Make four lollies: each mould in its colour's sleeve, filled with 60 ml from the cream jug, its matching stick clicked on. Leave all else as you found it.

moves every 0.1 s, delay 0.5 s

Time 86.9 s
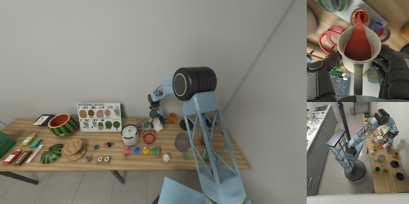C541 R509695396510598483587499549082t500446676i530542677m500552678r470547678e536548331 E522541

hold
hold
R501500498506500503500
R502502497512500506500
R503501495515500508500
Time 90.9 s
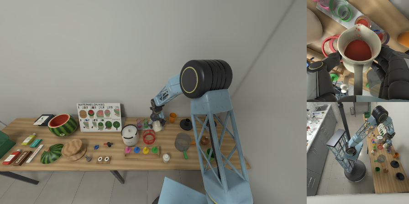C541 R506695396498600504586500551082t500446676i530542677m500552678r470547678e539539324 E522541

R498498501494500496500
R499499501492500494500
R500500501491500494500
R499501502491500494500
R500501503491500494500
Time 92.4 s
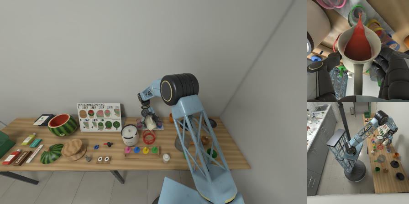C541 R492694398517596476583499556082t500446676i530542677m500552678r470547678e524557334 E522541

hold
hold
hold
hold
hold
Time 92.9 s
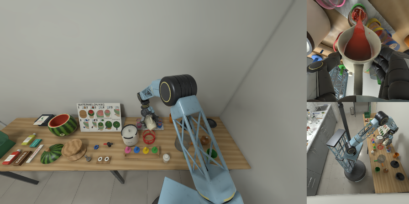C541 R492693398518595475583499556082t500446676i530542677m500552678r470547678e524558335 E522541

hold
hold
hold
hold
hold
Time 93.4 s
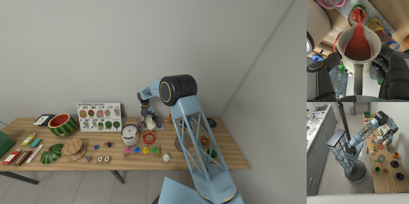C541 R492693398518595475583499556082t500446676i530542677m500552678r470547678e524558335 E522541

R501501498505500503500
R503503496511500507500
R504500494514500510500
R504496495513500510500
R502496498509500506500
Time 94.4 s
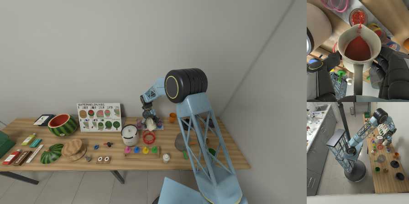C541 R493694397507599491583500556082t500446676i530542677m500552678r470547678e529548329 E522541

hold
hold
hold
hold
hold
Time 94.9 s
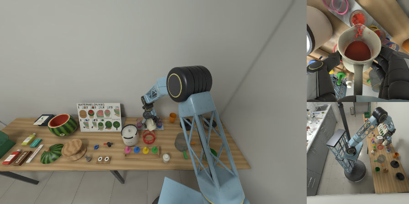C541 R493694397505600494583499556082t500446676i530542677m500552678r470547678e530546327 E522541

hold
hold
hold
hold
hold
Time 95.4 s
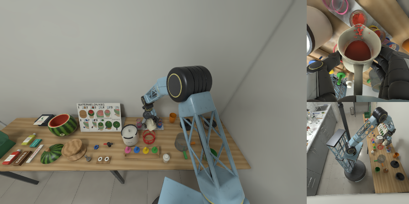C541 R493694397505600494583499556082t500446676i530542677m500552678r470547678e530546327 E522541

hold
hold
R497497499500499500500
R493496499500497500500
R488493501500495500500
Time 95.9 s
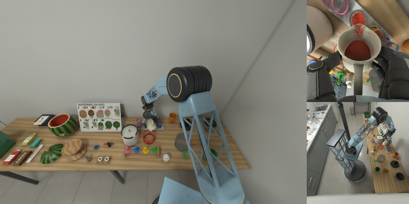C541 R493694397505600494583499556082t500446676i530542677m500552678r470547678e530546327 E522541

R485492503500493500500
R482493504500491500500
R480495504500491500500e497506504
R480497504500491500500e496508505
R483498504500492500500
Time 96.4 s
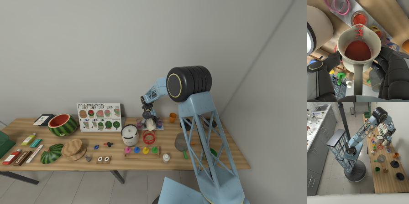C541 R492693397505600494582499558082t500446676i530542677m500552678r470547678e529546327 E522541

R486499503500494501500
R491499502500496500500
R496500502497498498500
R498499501495500495500
R498499502494500493500
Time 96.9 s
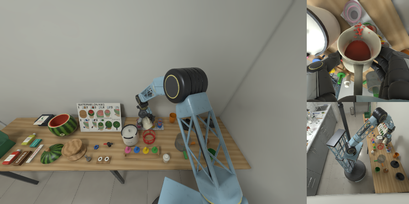C541 R483691399506600495573499569082t500446676i530542677m500552678r470547678e527548328 E522541

R498498502494500493500
R498498502494500493500
R498498502494500493500
R497499502493500493500
R498499502493500493500
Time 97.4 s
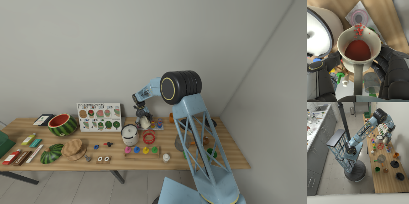C541 R478691400509599492568500573082t500446676i530542677m500552678r470547678e524552331 E522541

R498499503494500493500
R497499502494500493500
R496498503494500493500
R498499503494500493500
hold
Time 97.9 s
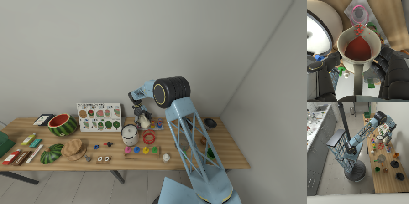C541 R477691401521596481568499574082t500446676i530542677m500552678r470547678e517560335 E522541

R499499500498500498500
hold
hold
hold
hold
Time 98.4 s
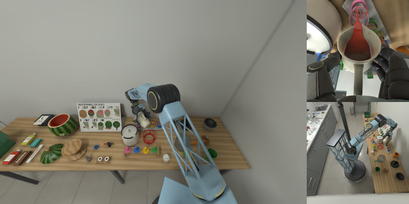C541 R476690402533590471568499573082t500446676i530542677m500552678r470547678e510572339 E522541

hold
hold
hold
hold
hold
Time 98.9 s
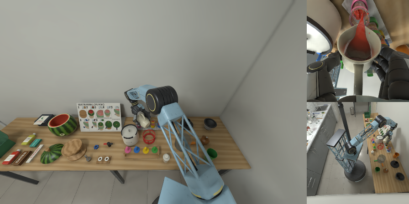C541 R476691402534589469568499573082t500446676i530542677m500552678r470547678e509574339 E522541

hold
hold
hold
R503499498505500505500
R505499496510500510500
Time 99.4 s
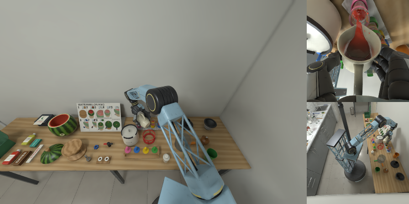C541 R476691402534589469568499574082t500446676i530542677m500552678r470547678e509574339 E522541

R507497493512500513500
R505497493511500512500
R503499497507500508500
hold
hold
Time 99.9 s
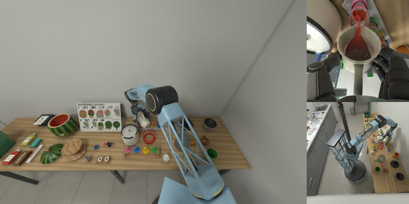C541 R476691402532590471568499574082t500446676i530542677m500552678r470547678e511572338 E522541

hold
hold
hold
hold
hold
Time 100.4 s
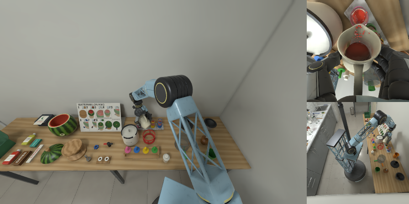C541 R478691401518597485568499574082t500446676i530542677m500552678r470547678e519557333 E522541

hold
hold
hold
hold
hold
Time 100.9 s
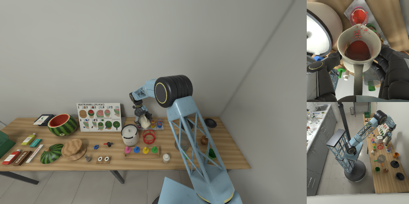C541 R478691401518597485568499573082t500446676i530542677m500552678r470547678e519557333 E522541

hold
hold
hold
hold
hold
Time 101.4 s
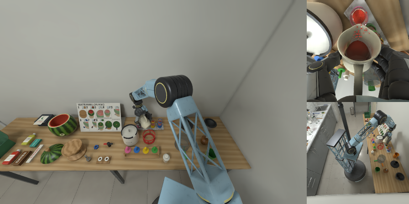C541 R478691401518597485568499573082t500446676i530542677m500552678r470547678e519557333 E522541

hold
hold
hold
hold
hold
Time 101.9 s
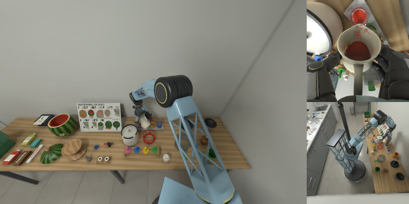C541 R478691401518597485568499573082t500446676i530542677m500552678r470547678e519557333 E522541

R506486498
R513475497501502501500
R527473494505505506500
R539481490510508510500
R542489489514510513500
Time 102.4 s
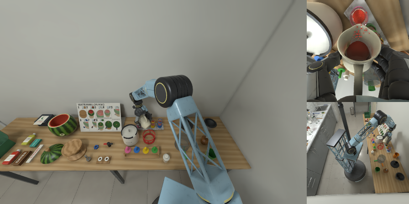C541 R478691401518597485568499573082t500446676i530542677m500552678r470547678e519557333 E522541

R536493489517510515500
R529496491519510516500
R525497492520510516500
R522498492520510514500
R519499492520509513500
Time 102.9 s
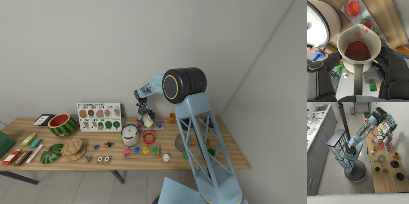C541 R487683398510599491572499569082t500446676i530542677m500552678r470547678e528545326 E522541

R517500493520509512500
R517500494520509512500
R516501494520508511500
R515501494519508509500e502502504
R515501494519509508500e496506509
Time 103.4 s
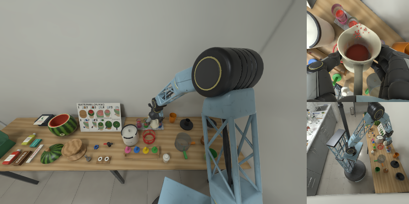C541 R502681395485596524584499555082t500446676i530542677m500552678r470547678e545527311 E522541

R518501493518511507500e492509512
R526502492515515506500e490511513
R535501491509520503500
R541499491504524500500
R544499490501526499500
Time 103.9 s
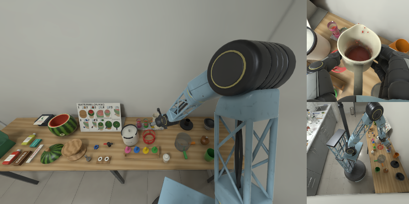C541 R510681393474577558591500541082t500446676i530542677m500552678r470547678e552524307 E522541

R545499490500527499500
R545500491500528500500
R544499491500528500500
R544500491500527499500
R544499492500527499500
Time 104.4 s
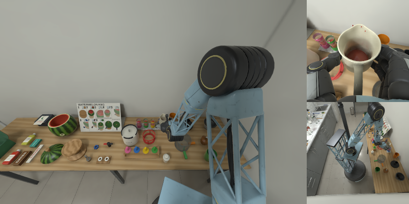C541 R526681389489561579599500513082t500446676i530542677m500552678r470547678e547527311 E522541

R545500492499528500500
R545500492499528500500
R544500492500527500500e493505505
R544501493500527499500e495507508
R544501494500527500500
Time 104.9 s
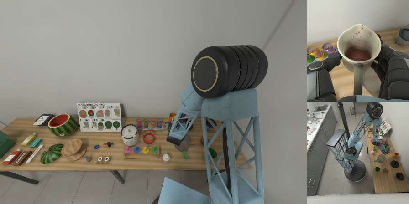C541 R550681384526561575594501467082t500446676i530542677m500552678r470547678e542527309 E522541

R545502493500527500500
R546502493500527500500
R545503494500527500500
R546503495500527500500
R547503494500527500500
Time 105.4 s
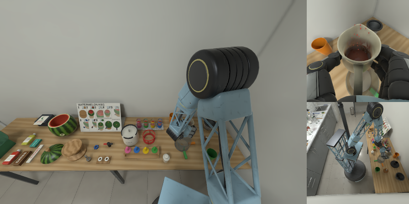C541 R574682379558560555569500427082t500446676i530542677m500552678r470547678e540528311 E522541

R547504493500527500500
R547505493500527500500
R547506494500526500500
R548506493500526500500
R548506493500526500500
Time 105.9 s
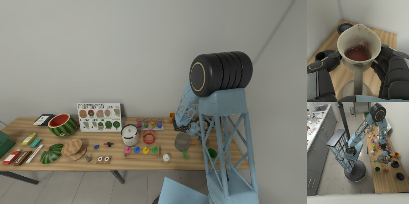C541 R598683375576561522528500404082t500446676i530542677m500552678r470547678e545533318 E522541

R548508493500526500500
R547510493500526500500
R548512492500526499500
R550515492501526499500
R553520491501525500500
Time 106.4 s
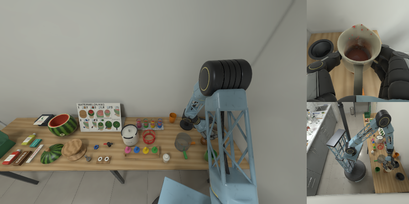C541 R622686370578561485481500402082t500446676i530542677m500552678r470547678e558541328 E522541

R554531490500522500500
R551540490500517500500e542549518
R534542493500510500500e528543516
R516534497
R504520499501500499500
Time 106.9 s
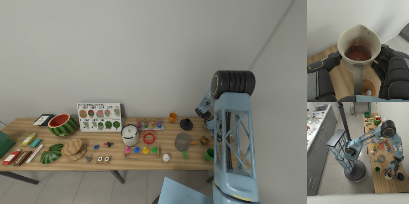C541 R646692366563561451438500421082t500446676i530542677m500552678r470547678e578555338 E522541

hold
hold
hold
hold
hold
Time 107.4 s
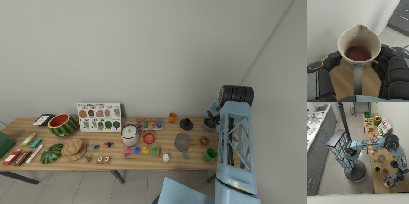C541 R666710362547561436419499441082t500446676i530542677m500552678r470547678e596577346 E522541

R500503500501499500500
R500508500502498500500
R500511500502498499500
R500510500502498499500t500523497i500490499m500484499r500486498
R499507500t500508500i500497500m500495500r500495500
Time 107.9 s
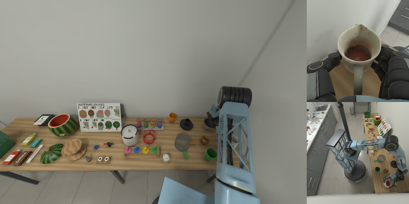C541 R667712362548561436420500440082t500446676i530542677m500552678r470547678e596578347 E522541

Rt500499500i500501500m500501500r500501500
hold
Ri500501500m500501500r500501500
Rt500501500i500501500m500501500r500501500
Rt500498500i500503500m500503500r500503500
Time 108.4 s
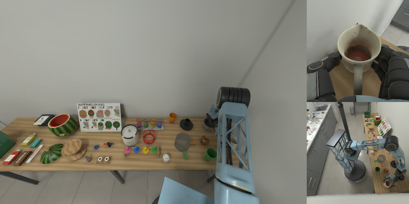C541 R667716362550562439421503438082t500446676i530542678m500552678r470547678e595579348 E522541

Rt500494500i500509500m500507500r500509500
Rt500490500i500515500m500509500r500512500
Rt500489500i500517500m500510500r500513500
Rt500489500i500516500m500511500r500512499
Rt500494500m500507500
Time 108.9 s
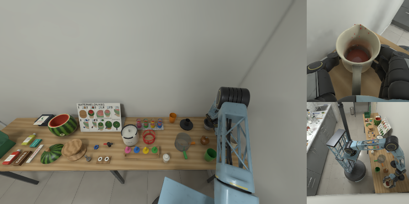C541 R667717362550562440422503438087t500443676i530543678m500553678r470548678e595580348 E522541

Rt500498500m500502500r500504500
hold
hold
hold
hold
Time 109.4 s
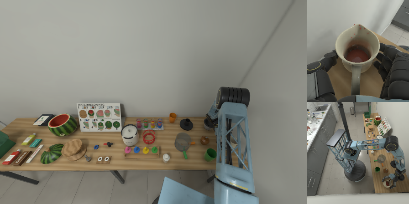C541 R667717362550562440422503438111t500432676i530563678m500566678r470564678e595580348 E522541

hold
R499487502t500501500i500499500m500498500r500499500
R496474505
R493463507
R491461507500499500500t500502500i500498500m500499500r500499500
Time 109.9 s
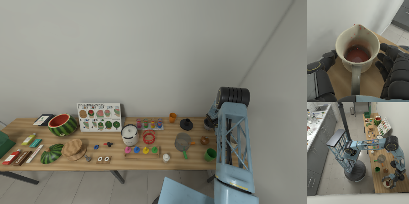C541 R667717362550562440422503438115t500430676i530567678m500568678r470568678e595580348 E522541

R485459506500497500500t500505500i500494500m500495500r500496500e482470488
R477459505500495500500t500508500i500491500m500492500r500492500
R466460503500491500500t500510500i500490500m500490500r500490500
R460463501499487500500t500508500i500489500m500489500r500489500
R458473503499480502500t500506500i500489500m500489500r500489500
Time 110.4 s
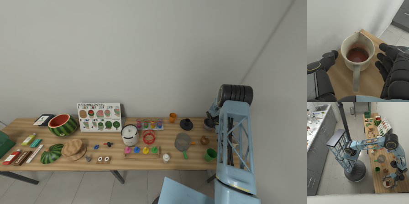C541 R665708364550562440422503438112t500431676i530567678m500567678r470567678e594573346 E522541

R460484506499475504500t500506500i500489500m500489500r500489500
R465493509499471505500t500506500i500489500m500489500r500489500
R467497509499469505500t500508500i500488500m500489500r500489500
R466499510499467506500t500509500i500488500m500488500r500488500
R466499509499467506500t500510500i500488500m500488500r500488500
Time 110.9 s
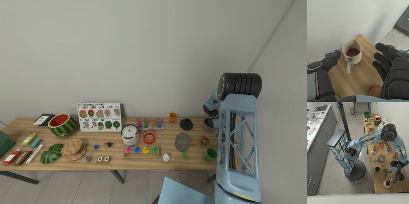C541 R652688366557563447431503428092t500441676i530555678m500556678r470557678e581554337 E522541

R468498509499467506500t500511500i500489500m500488500r500488500
R469498510499468506500t500512500i500495500m500489500r500489500
R469498510500468507500t500512500i500495500m500495500r500495500
R469499509500468507500t500512500i500496500m500497500r500496500
R469499508499468506500t500503499i500499500m500498499
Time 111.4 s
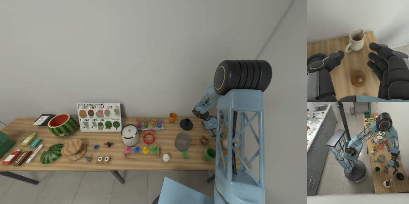C541 R634683370571567480475498403066t500450676i530538678m500539678r470540678e568539325 E522541

R469499509499469506500t500501500m500499500r500499500
R465498508498469505500t500503500i500499500m500499500r500499500
R461498506497468505500t500505500
R455497504497467504500t500505500
R451498504496467503500t500508498i500496499m500495499r500495499
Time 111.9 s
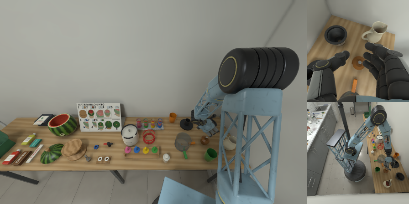C541 R618683376564574520532497405037t500466676i530526678m500526678r470526678e563528313 E522541

R447498502495467502500t500501500i500500501m500500501r500499500
R445497503495467501500t500501500m500501500r500501500
R444497502495467501500i500501500
R444497503495467501500m500501500
R444497504495467501500t500499500
